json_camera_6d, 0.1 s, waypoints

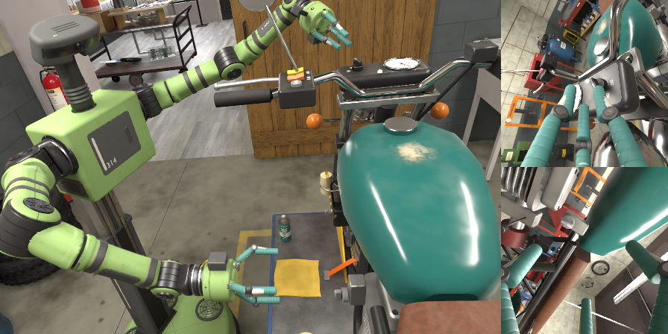R 56 225 691, 99 -3 -14, 4 -86 50, 102. L 236 -323 890, 44 69 -57, -78 62 14, 25. Camera 1714, -14 -82 -55
{"right": {"position": [0.056, 0.225, 0.691], "rotation": [0.135, 0.503, 0.854, 0.040, -0.864, 0.503], "gripper": 0.102}, "left": {"position": [0.236, -0.323, 0.890], "rotation": [-0.447, -0.382, -0.809, -0.776, 0.616, 0.138], "gripper": 0.025}}

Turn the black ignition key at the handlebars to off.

{"right": {"position": [0.057, 0.227, 0.690], "rotation": [0.138, 0.503, 0.853, 0.044, -0.864, 0.502], "gripper": 0.102}, "left": {"position": [0.250, -0.298, 0.879], "rotation": [-0.447, -0.382, -0.809, -0.776, 0.616, 0.137], "gripper": 0.026}}
